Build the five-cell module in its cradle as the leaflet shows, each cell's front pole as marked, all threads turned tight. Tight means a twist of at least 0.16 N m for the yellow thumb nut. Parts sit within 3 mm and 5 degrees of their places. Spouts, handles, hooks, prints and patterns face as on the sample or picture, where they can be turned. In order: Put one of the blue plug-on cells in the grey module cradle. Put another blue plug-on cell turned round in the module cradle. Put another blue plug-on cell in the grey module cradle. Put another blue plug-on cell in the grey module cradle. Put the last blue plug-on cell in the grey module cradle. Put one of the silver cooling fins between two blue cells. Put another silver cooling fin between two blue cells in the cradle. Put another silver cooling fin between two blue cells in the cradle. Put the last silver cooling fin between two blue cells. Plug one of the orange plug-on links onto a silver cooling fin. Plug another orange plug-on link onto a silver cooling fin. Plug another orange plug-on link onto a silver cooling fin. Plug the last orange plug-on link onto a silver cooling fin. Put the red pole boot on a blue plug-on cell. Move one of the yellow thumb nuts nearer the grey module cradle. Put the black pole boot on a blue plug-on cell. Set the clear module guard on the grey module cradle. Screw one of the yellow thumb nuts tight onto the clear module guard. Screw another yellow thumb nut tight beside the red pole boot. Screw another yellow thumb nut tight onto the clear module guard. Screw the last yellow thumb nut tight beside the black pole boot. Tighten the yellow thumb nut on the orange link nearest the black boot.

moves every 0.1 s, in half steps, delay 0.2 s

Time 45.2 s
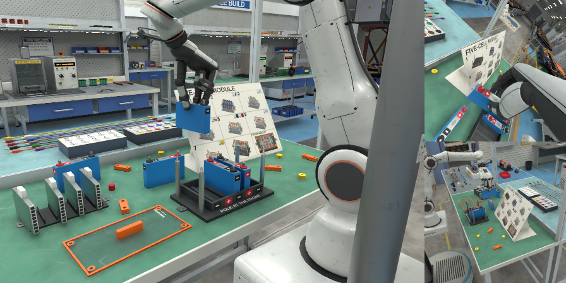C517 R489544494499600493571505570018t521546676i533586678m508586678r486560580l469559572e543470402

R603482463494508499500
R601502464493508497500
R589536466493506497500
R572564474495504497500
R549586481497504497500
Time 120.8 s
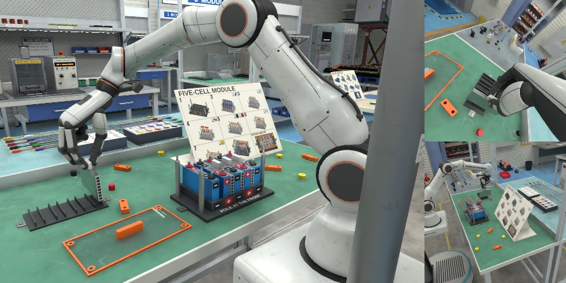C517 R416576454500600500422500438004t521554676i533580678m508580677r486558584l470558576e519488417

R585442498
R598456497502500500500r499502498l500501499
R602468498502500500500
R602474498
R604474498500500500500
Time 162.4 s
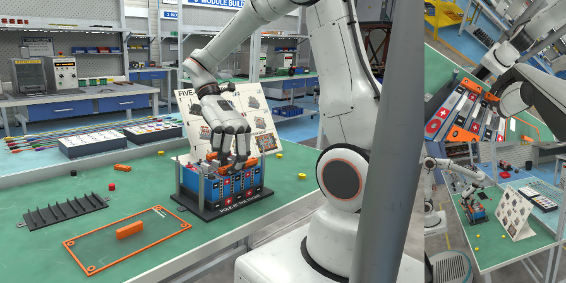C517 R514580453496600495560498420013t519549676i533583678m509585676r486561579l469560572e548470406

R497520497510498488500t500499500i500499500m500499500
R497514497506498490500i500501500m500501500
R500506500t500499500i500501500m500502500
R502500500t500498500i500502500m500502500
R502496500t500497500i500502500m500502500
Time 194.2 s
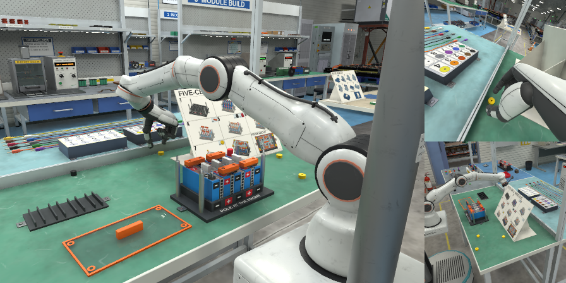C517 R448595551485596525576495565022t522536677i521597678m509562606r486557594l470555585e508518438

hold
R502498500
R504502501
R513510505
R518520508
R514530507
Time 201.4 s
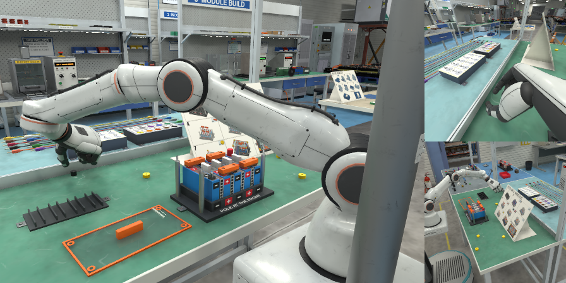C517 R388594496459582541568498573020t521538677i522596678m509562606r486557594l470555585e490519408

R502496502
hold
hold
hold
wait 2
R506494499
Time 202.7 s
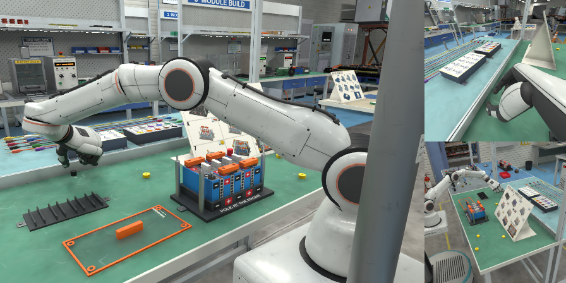C517 R388594496458581541567498574020t521538677i522596678m509562606r486557594l470555585e490518408

R485526518
R492534510500500502500
R497532505
R500524500t500503500i500498500
R502516500t500505500i500495500
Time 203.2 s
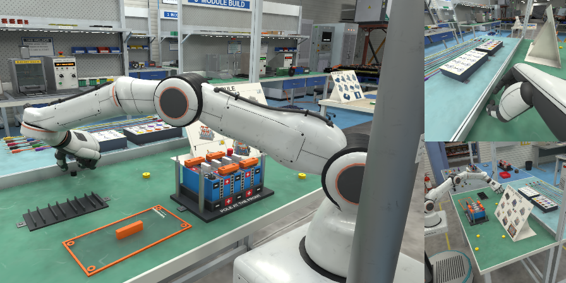C517 R385600500458581540568498574020t521538677i522596678m509562606r486557594l470555585e487528411

R503512497
Rt500504500i500495500
R504500499t499504500i500495500
Ri500495500
Rt499504500i500495500
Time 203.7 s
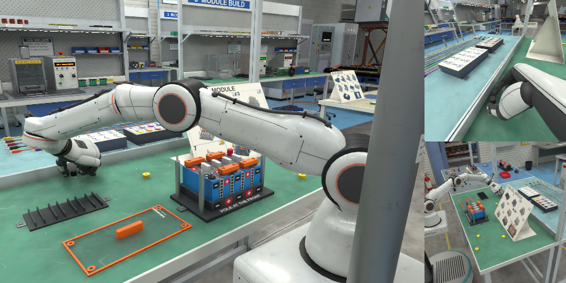C517 R385604500457581541568498574013t522542677i522591678m509562606r486557594l470555585e487530411

Rt499504500i500495500
Rt499505500i501495500
Rt499505500i501494500
Rt499505498i501495498m500500499r500500499l501500499
Rt499511496i501490496m500499495r500500496l501501496
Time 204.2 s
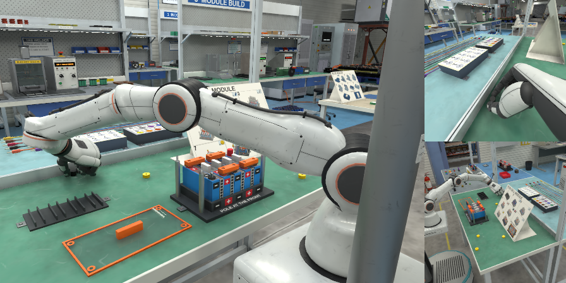C517 R385604500457581541567499574006t523546677i522584679m509562606r486557594l470555585e487530411

Rt500516494i502486494
R504498499m500500495r500500496l501501496
R511486494t500515496m500500495r500500496l501501496
R522476487500496500500t499510498i501491498r500500496
R535476484500492502500t500508498i501492498m500500496r500501496l500501497
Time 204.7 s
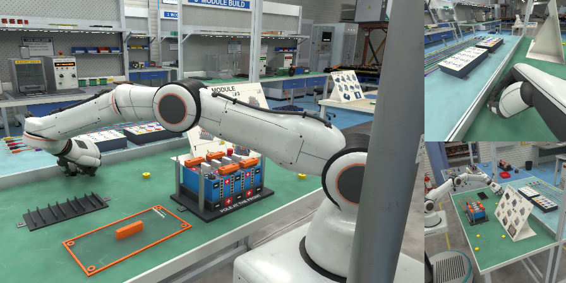C517 R385604500458581541568498574003t523548676i522582678m509562600r486557589l470556580e487528410

R550486487500488500500t500510497i501491497m500500496r500501496l500501497
R561494489498486500500t501512496i502489496m500500496r500501496l500501497
R569494487498482500500t501514496i502488496m500500496r500501496l500501497
R575496486500480498500t501515496i502486496m500500496l500501497
R564506486500484498500t502515496m500501496r499501498
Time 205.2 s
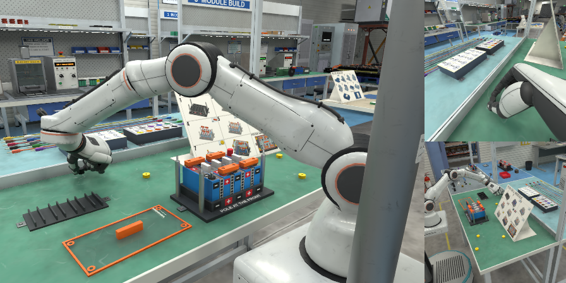C517 R395601496454580537561499579003t522548676i522582678m509562594r486558584l470558575e495509409

R541518489498492498500r499502498
R520520496m500501498
R508512500500500498500t501512496i502489496
R504504499t500504499i500496499m500500501r500499500
R504500499500500500500t500499500i500501500r500499501
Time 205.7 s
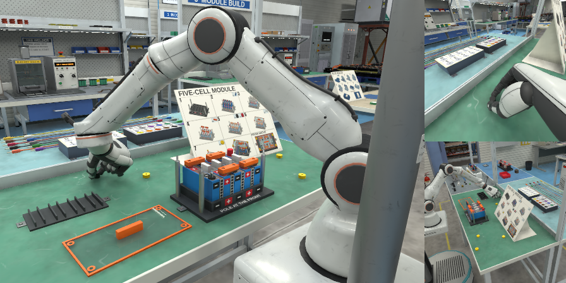C517 R408604493450581531551499586003t522548676i522582678m509563589r486560580l469559572e504496408

Rt500499500i500501500
Rt500498500i500501500
Rt500497500i500502500
Rt499494500i499506500m500499501r500500501l500499501
Rt499488500i499512499m500500503r500499503l501498505
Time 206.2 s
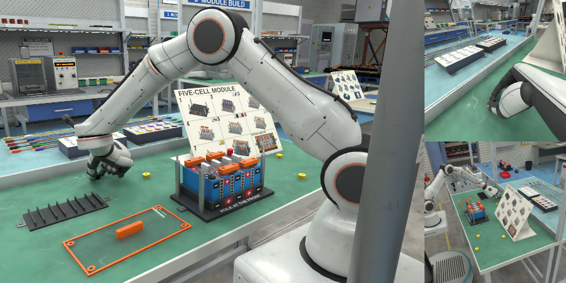C517 R408604494450581531551499586006t523546676i522585678m509564590r486559581l469559573e504497408

Rt498487500i499509499m499499510r500498508l500498504
Rt498489500r500500507l501498508
Rt498493500i500501500m500500504r500499504
Rm500500503r500500503l501499505
Rm500500503r500500503
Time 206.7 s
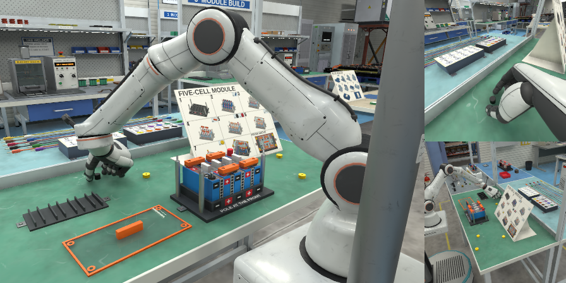C517 R408604494450581531551499586024t522534676i521596678m509562599r486558588l469556580e504497408

Rt498499501r500500503l500500502
Rm500500503r500500503l500500502
Rt498500501m500500503r500500503
Rt498500500m500500503r500500502l501500501
Rt498501500
R502494500t498501500
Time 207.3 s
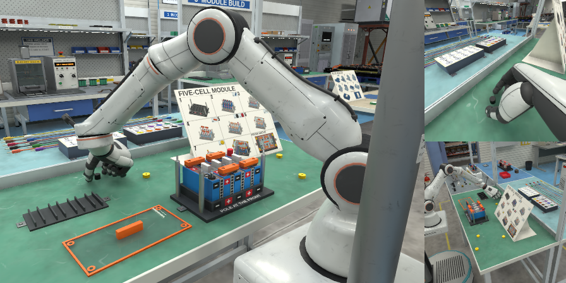C517 R408604493450581530551499586024t522533677i522596678m509561604r486557593l469555584e504496408

R502484500t498502500
R502478500
R504478499t501503500
R504486499
hold
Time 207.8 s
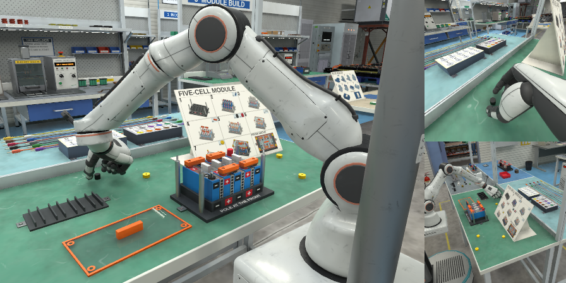C517 R408601493450581531551499586022t520535677i522596678m509561605r486557594l470556585e505495408

Rt501501500
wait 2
Rt500497501i500504502m500500503
Rt500484503i500518504m499499519
Rt500466502i505534502m497520551
Rt500457499i508538499m496559567
Rt500463496i508531497m498578550
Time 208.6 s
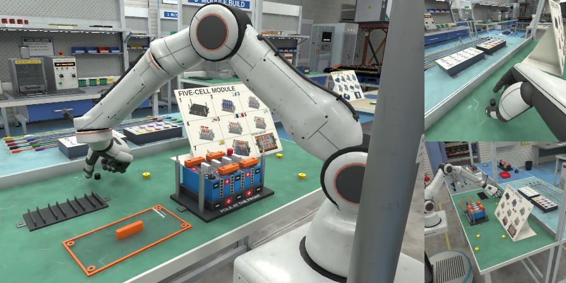C517 R408600493450581531551499586035t521528679i522608681m509560617r486557594l470556585e506495408

Ri508519497m503566521
R502496500i505509497m504537502
Ri503504499
hold
Rt500506501i500496501m500498500
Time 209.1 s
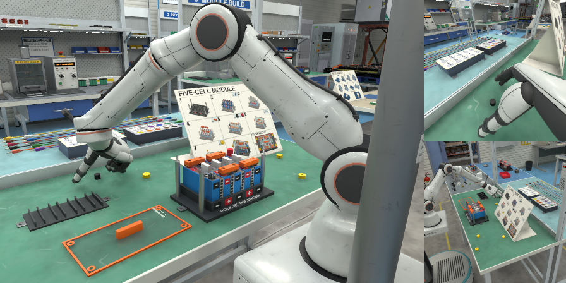C517 R408600493450581531551499586136t521485675i533647677m509647678r486557594l470556585e506495408

R502494502497496497500t500512501i500488501m500492500
R500488502492492490500t500516501i500486501m500488500
R499482504491488486500t500513500i500488500m500488500
R498480502490486484500t500513500i500489500m500488500
R498480502490486484500t500514500i500489500m500488500
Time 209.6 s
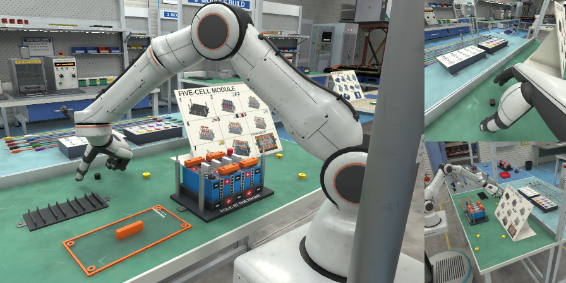C517 R408599494453585526547499588117t521499677i534635678m509639678r486557594l470556585e506494408

R499480504492486483500t500515500i500489500m500488500
R499482504492486483500t500513500i500489500m500488500
R498484502492486481500t500510500i500489500m500488500
R498484500494486481500t500509500i500488500m500488500
R498484502494488483500t500508500i500488500m500488500
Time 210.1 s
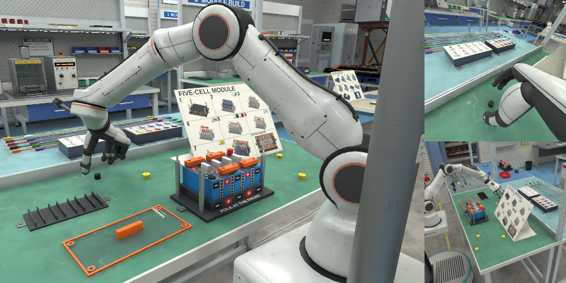C517 R407595494467594512534500594075t521521676i534616678m509619678r486557594l470556585e507495410

R498482502494488483500t500508500i500488500m500488500
R498482502494486481500t500508500i500487500m500488500
R497484503494486481500t500509500i500493500m500488500
R497484503496486482500t500508500i500494500m500495500
R498484500496486482500t500502500i500497500m500495500
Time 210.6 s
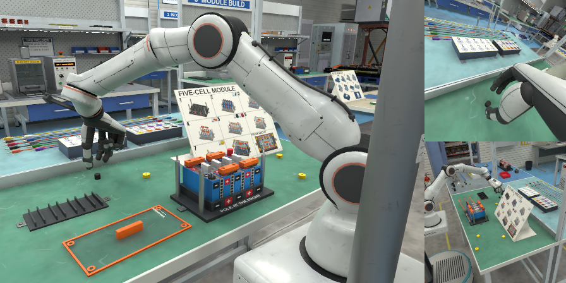C517 R407592494482598504523500597047t521532677i534599678m509601678r486557594l470556585e504498412

R498484500496488482500t500503500
R498500500497490484500i500498499r500500499
R498516500499492488500t501500500i500499500r499500500
R500520500t500501500r499500500
R502514500500498500500r500500501
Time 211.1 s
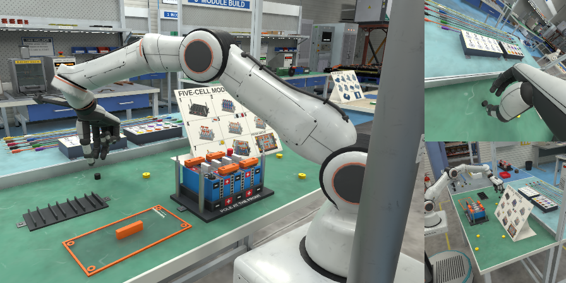C517 R406591494500600499511501599035t521538677i534594678m509595678r486557593l470556585e499507415

R504506499
hold
R502498500
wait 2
R504512499
R502524500
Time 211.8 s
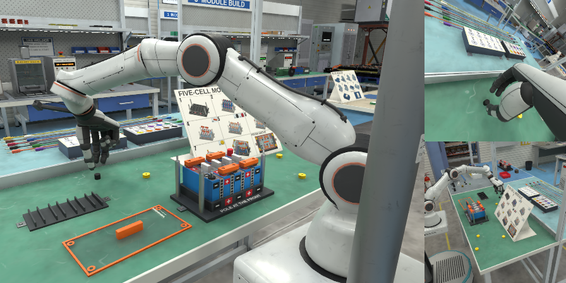C517 R406593494500600499510501599034t521539677i534594678m509595678r486557594l470556585e499507415

R502534500
R502534500
R504528499
R502516500t500503500i500496500m500497500
R502510500t500505500i500494500m500495500
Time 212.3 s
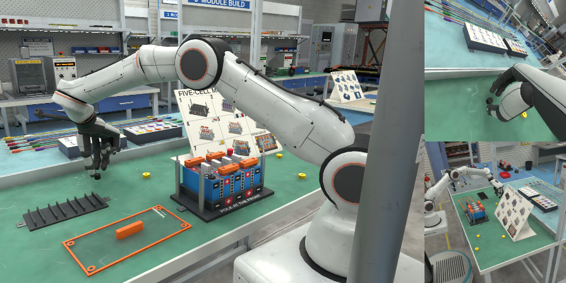C517 R406600494500600499510501599034t521539677i534594678m509595678r486557594l470556585e498510415

R504508499t500505500i500494500m500495500
R504504499t500504500i500494500m500495500
Rt500504500i500494500m500495500
Rt500504500i500494500m500495500
Rt500504500i500494500m500495500
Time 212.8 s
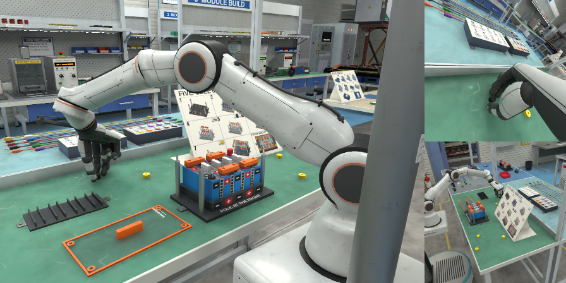C517 R406604494500600499510501599023t521544677i534587678m509589678r486557594l470556585e497511416

Rt500504500i500494500m500495500
Rt500505500i500493500m500495500
Rt500500499i500499499m500495500
Rt500503499i499497498m500499499
Rt501513496i498493497m500496497r500500497l500500498
